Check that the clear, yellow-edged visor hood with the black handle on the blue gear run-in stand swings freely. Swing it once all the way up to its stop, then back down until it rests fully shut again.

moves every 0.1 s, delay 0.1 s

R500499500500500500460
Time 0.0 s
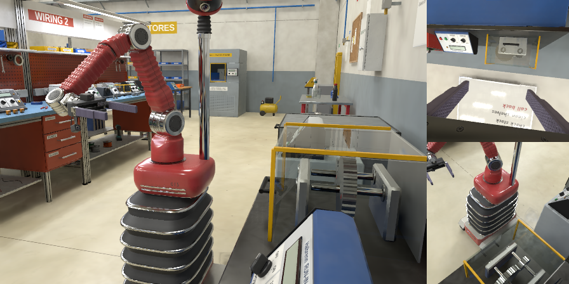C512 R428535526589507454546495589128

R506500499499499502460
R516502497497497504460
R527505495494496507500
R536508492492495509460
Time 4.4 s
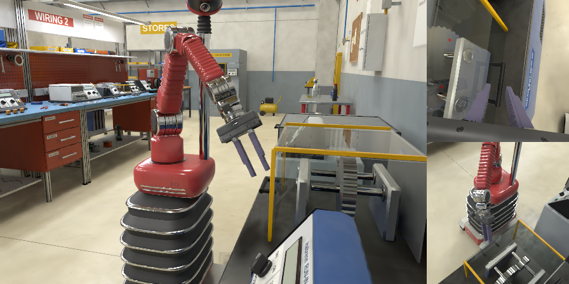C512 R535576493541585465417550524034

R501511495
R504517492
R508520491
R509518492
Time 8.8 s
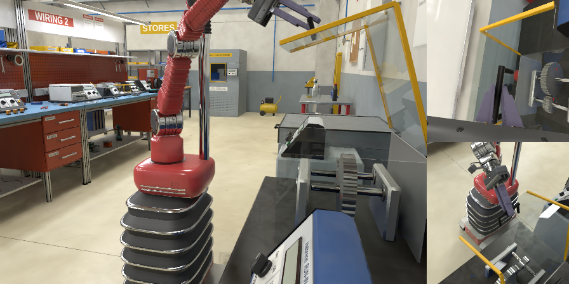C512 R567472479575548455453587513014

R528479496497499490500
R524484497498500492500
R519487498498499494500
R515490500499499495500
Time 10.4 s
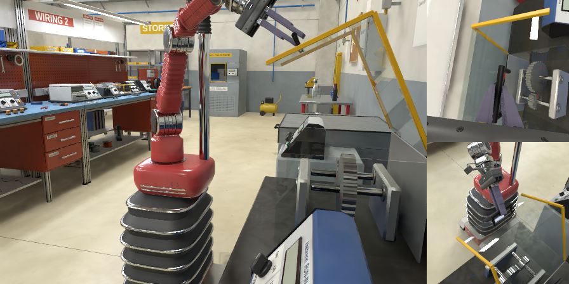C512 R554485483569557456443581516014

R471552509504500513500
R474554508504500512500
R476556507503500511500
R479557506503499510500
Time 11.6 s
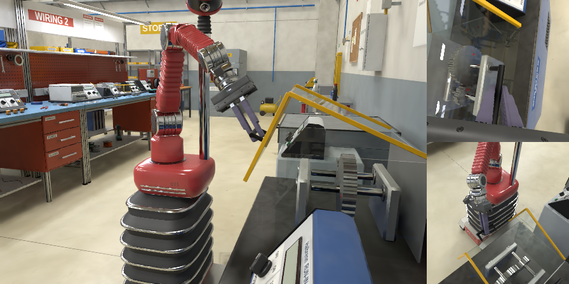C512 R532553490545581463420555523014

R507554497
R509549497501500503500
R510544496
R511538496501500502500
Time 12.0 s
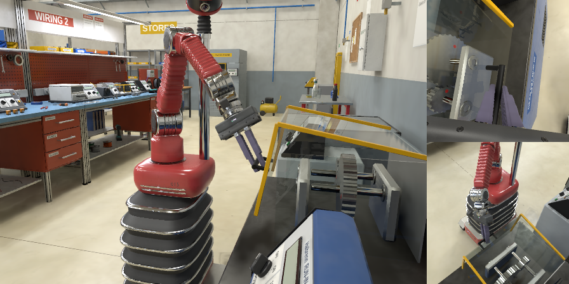C512 R535575489542583464418552523014

R510531496
R508522497
R507517497
R506512498
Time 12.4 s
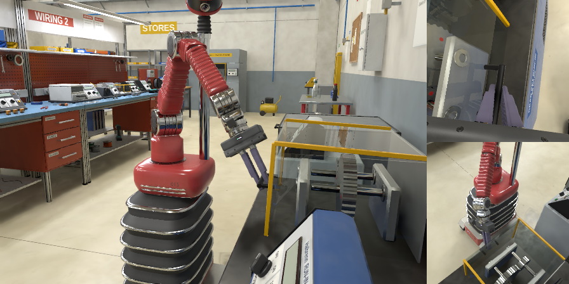C512 R539587488541584465417551523014

R504508498
R503504498
hold
hold
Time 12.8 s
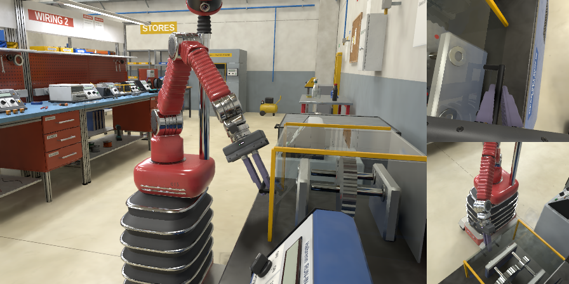C512 R540590488541584465417550523014

R502504498500500501516
hold
hold
hold
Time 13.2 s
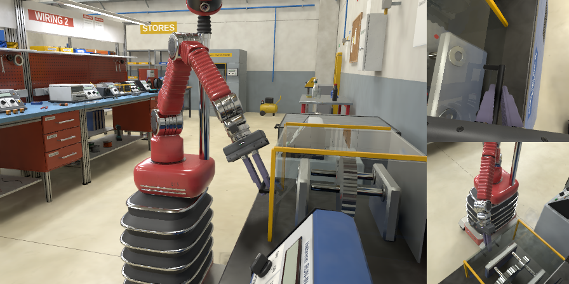C512 R540590488541584465417550523014

hold
hold
hold
hold
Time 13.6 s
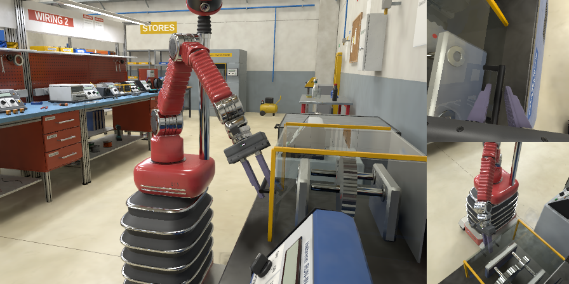C512 R540591487540584465416550523030

R498495502
R494488505
R488478509
R481469514
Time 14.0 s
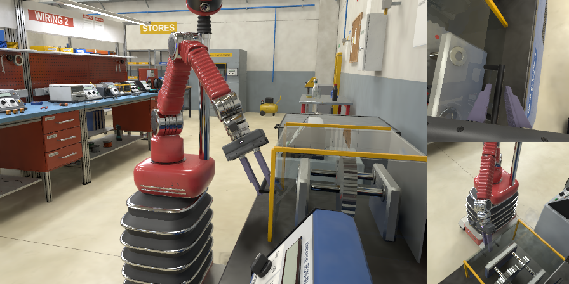C512 R539588489540584465416550523030

R475463517
R471461519
R469464518
R471470516
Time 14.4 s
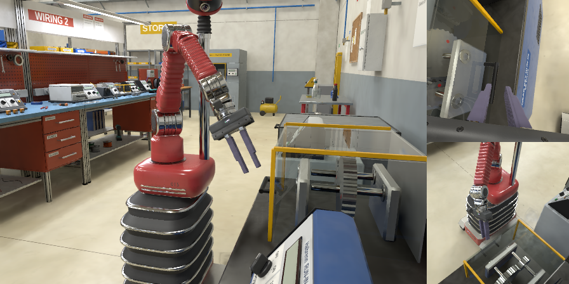C512 R527572496541584464417550523030

R476478513501500500500
R483485509
R489491505
hold
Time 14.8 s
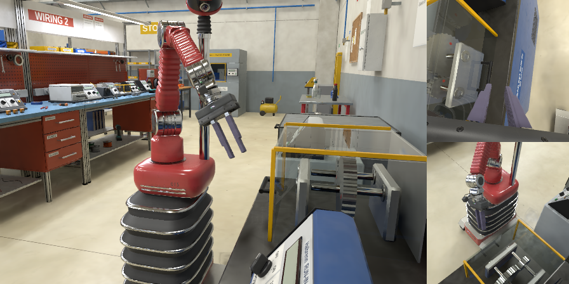C512 R518564501541584465417550524030

hold
hold
hold
hold
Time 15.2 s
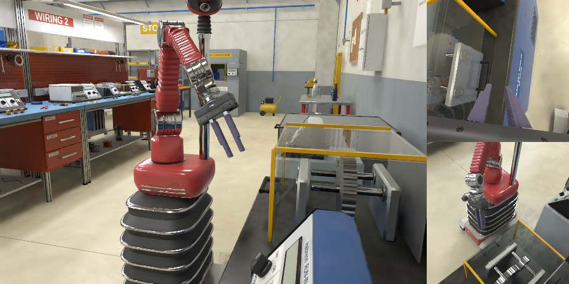C512 R518564501541584465417550524030

hold
hold
hold
hold
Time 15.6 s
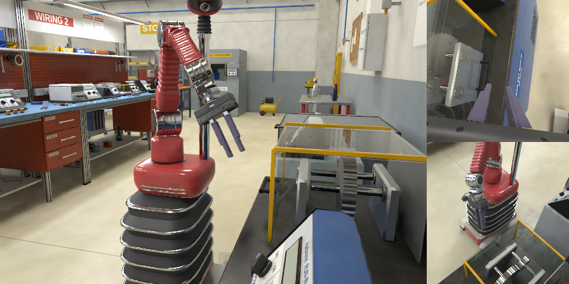C512 R518564501541584465417550524030

hold
hold
hold
hold
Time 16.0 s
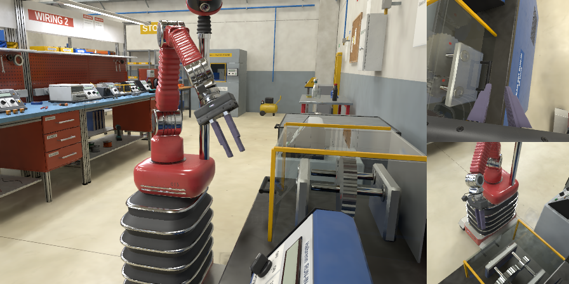C512 R518564501541584465417550524030

hold
hold
hold
hold
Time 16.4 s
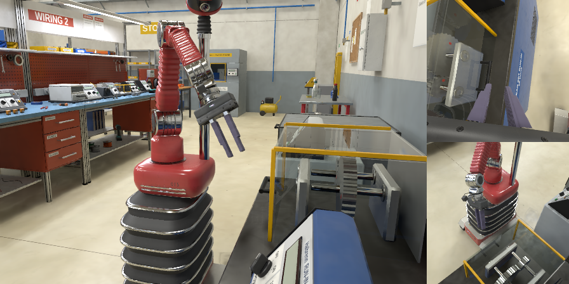C512 R518564501541584465417550524030

done
